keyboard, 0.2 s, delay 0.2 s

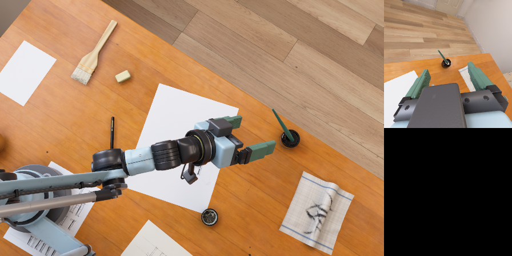R 130 789 145, 81 52 27, 56 -55 -62, 94. Camera 1698, 1 98 20, 100 -1 0

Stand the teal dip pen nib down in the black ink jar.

> w1
